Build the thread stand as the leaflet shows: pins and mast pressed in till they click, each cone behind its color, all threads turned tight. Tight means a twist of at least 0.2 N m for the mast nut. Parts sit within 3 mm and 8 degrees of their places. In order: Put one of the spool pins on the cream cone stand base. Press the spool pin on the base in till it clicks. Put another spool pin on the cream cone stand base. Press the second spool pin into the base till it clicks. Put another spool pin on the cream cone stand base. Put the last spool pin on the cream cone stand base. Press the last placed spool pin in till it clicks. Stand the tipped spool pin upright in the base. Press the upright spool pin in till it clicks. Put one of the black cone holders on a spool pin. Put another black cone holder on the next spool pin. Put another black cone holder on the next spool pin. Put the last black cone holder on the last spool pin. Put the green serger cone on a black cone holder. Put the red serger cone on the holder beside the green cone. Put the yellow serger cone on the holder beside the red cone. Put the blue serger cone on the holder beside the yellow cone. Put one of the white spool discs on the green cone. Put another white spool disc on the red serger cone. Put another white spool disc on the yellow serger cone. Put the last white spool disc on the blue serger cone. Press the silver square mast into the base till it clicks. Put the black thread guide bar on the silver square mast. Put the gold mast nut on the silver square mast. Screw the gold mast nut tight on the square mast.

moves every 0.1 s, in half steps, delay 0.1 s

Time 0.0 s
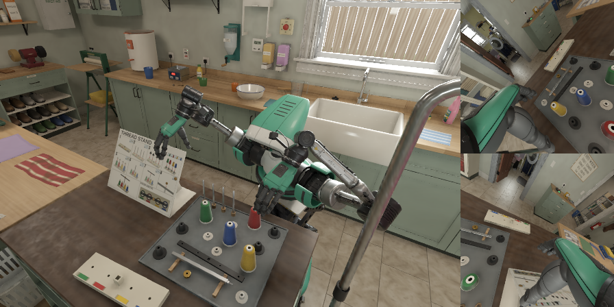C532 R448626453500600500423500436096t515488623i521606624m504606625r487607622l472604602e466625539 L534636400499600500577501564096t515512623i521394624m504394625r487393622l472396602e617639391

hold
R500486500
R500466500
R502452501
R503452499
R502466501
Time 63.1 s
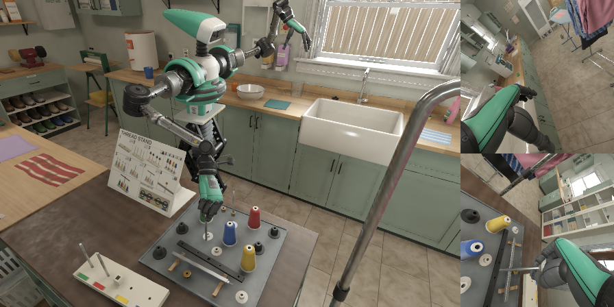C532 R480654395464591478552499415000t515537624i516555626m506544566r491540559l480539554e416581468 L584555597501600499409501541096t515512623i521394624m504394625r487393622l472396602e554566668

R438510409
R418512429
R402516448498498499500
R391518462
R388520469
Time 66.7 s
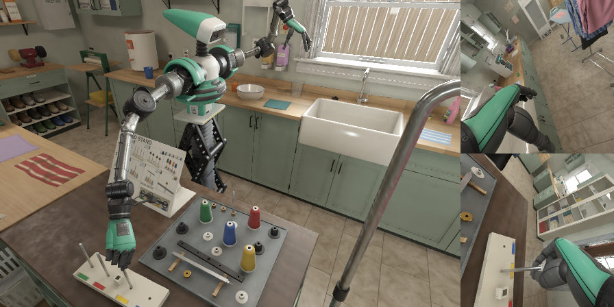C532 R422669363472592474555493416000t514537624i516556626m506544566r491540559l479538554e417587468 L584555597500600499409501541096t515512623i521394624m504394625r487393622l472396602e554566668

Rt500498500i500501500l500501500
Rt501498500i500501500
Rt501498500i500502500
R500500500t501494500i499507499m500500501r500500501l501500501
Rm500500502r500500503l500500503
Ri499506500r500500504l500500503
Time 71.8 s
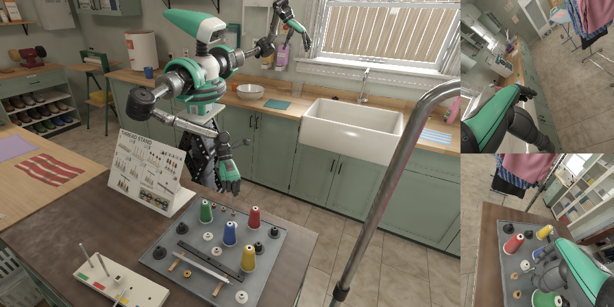C532 R505670446499600500534500406010t515529624i515565626m506544574r490540566l479539560e419584468 L584555597500600500409501541096t515512623i521394624m504394625r487393622l472396602e554566668

hold
hold
hold
Rt500504501i500494500
hold
Rt501504500i501494500
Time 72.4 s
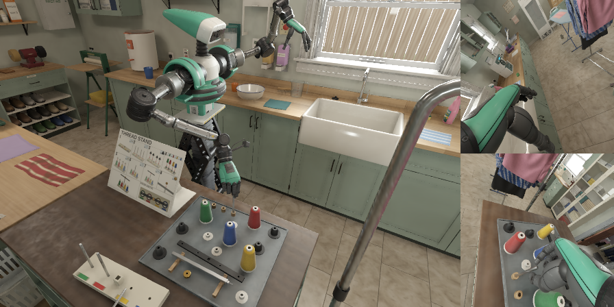C532 R505672446500600499534500406007t515531625i515562626m506544574r490540566l479539560e419585467 L584555597500600499409501541096t515512623i521394624m504394625r487393622l472396602e554566668

Rt501506500i501494500
Rt500506500i501494500
Rt500505500i501494500
Rt500502499i500496499
Rt501506497i501492497m501500498r500500499l500500499
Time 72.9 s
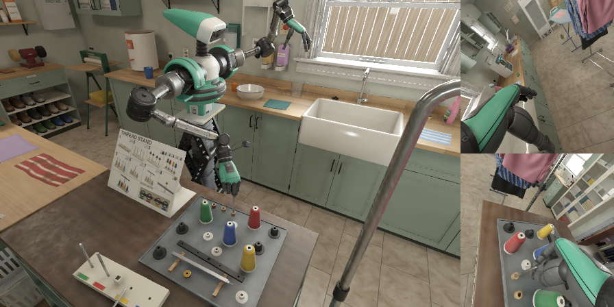C532 R505671446500600499534499406000t515536625i516556627m506544574r490540566l479539560e419585467 L584555597500600499409501541096t515512623i521394624m504394625r487393622l472396602e554566668

Rt501509497i501490496m501500497r500500497l501500497
Rt501512496i501494497m500500497
Rt501511497i501496498m500500497r500500497l501501497
Ri501497498m500500497r500500497l501500497
Ri501496498m500500497
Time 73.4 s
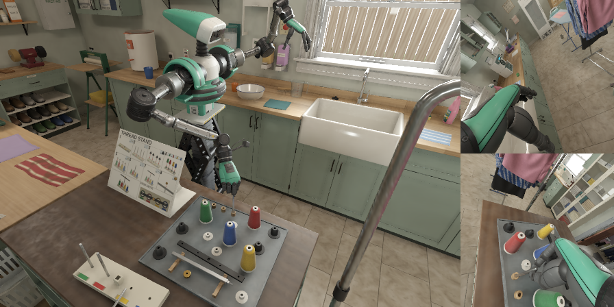C532 R505671446500600499534499406000t515534625i517551626m506544570r491540562l479540556e419585467 L584555597500600499409501541096t515512623i521394624m504394625r487393622l472396602e554566668

Ri500496498m500500497r500500497l500500498
hold
Rt501510497i500497498m500500498r499501498l501499500
Rl501499500
hold
Rr500500499
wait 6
R500478500
R500454500
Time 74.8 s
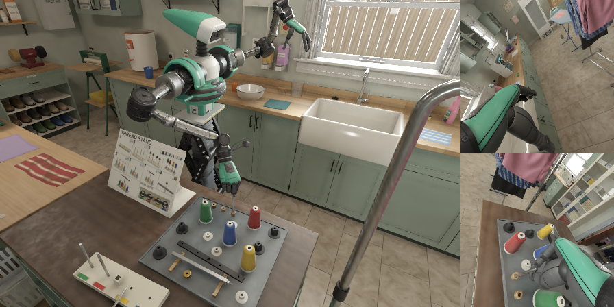C532 R505671446500600499534499406000t515534625i517551625m506544566r490540558l479539554e419585467 L584555597500600499409501541096t515512623i521394624m504394625r487393622l472396602e554566668

R500424500
R497408501
R499398502
R499404502
R500422500e480492508
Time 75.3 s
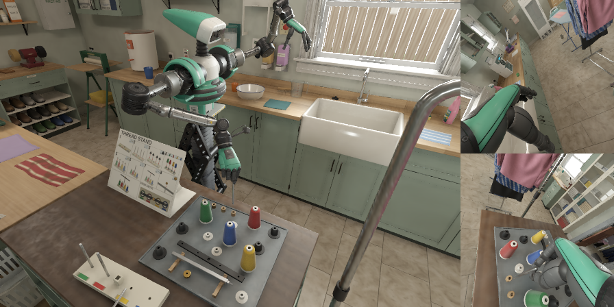C532 R504653446500600499534499406000t515534625i517551625m506544566r490540558l479539554e414579470 L584555597500600500409501541096t515512623i521394624m504394625r487393622l472396602e554566668

R501444498
R502472501
R500492500
hold
hold
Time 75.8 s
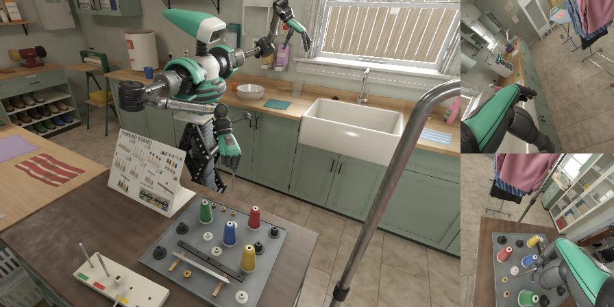C532 R504641446500600500534500406000t515534625i517552626m506544566r490540558l479539554e411577471 L584555597500600500409501541096t515512623i521394624m504394625r487393622l472396602e554566668

B501500500
B505499500
B512499500
B520498500
B527497500
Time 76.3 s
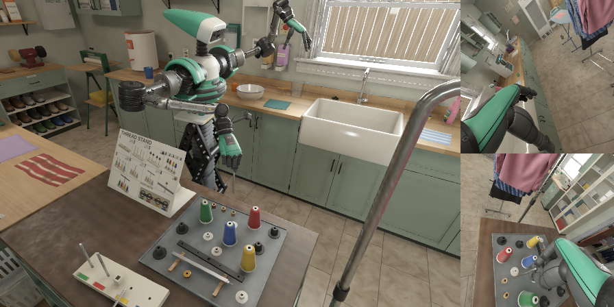C532 R506640445500600499534499406000t515534625i517552626m506544566r490540558l479539554e413577470 L585555596501600499409501541096t515512623i521394624m504394625r487393622l472396602e556566667

B533496500
B538497500
B541496500
B541496500
R499498502 B539496500
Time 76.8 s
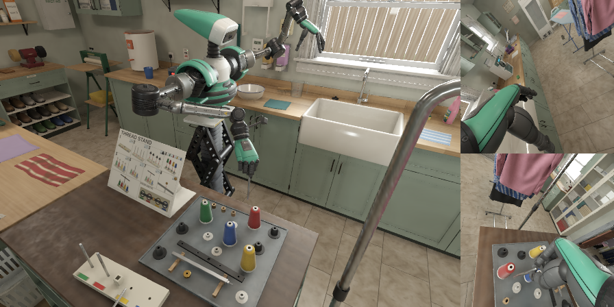C532 R522641436500600500534500406000t515534625i517552626m506544566r490540558l479539554e428577461 L601555587500600500409501541096t515512623i521394624m504394625r487393622l472396602e571566658

B536497500
B531497501
B524498501
B516498500
hold
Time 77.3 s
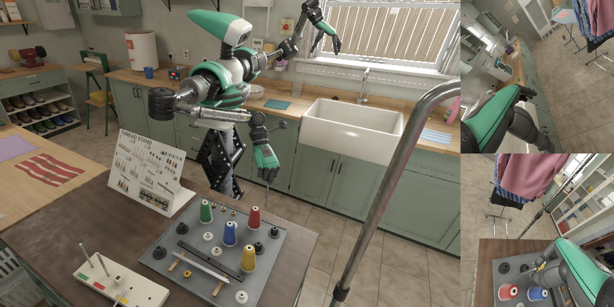C532 R536641428499600500534500406000t515534625i517552626m506544566r490540558l479539554e443577453 L616555579500600500409500541096t515512623i521394624m504394625r487393622l472396602e586566650

hold
hold
hold
hold
hold
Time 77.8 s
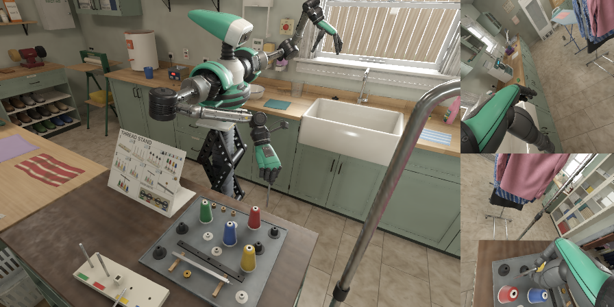C532 R537640427500600499534500406000t515534625i517552626m506544566r490540558l479539554e445577452 L617555578501600499409501541096t515512623i521394624m504394625r487393622l472396602e587566649

hold
hold
hold
hold
hold
